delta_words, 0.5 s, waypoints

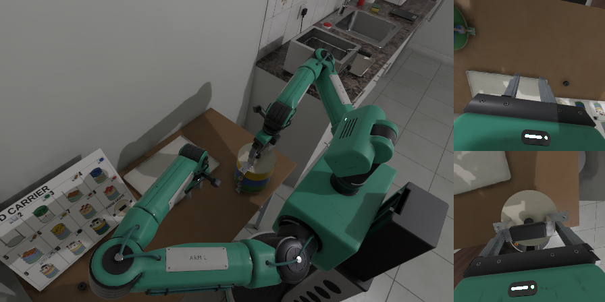R 205 805 673, -10 99 8, 68 1 73, 110. L -53 856 489, -1 100 0, -68 -1 -74, 41. Base. Camera 1034, 6 78 63, 100 -8 0

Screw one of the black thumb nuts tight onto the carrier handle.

R right 26 up 64 away 28 tipnear 1 tipright 1 L left 96 down 34 near 77 tipaway 0 B500500500
